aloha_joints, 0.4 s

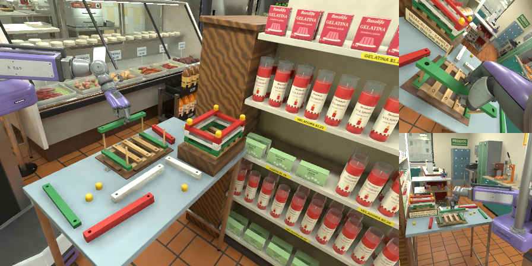R joints -34 88 12 -30 -65 56, 570 267 150, 1 0 -100, 97 -24 1, 19, tips 14 30 122, 23 64 123, 6 64 123, -8 28 64, -17 31 56. Torso joints 704. Base. Camera 1197 -479 656, -29 81 -50, 92 39 9
[-0.602, 1.541, 0.012, -0.530, -1.126, 0.976, 0.21, 0.014, 0.030, 0.122, 0.023, 0.064, 0.123, 0.006, 0.064, 0.123, -0.008, 0.028, 0.064, -0.017, 0.031, 0.056, 0.704, 0.000, 0.000, 0.000]

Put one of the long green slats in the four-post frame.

[-0.600, 1.519, 0.011, -0.535, -1.100, 0.990, 0.05, 0.016, 0.046, 0.117, 0.022, 0.054, 0.121, 0.005, 0.056, 0.120, -0.008, 0.028, 0.063, -0.017, 0.031, 0.057, 0.704, 0.000, 0.000, 0.000]
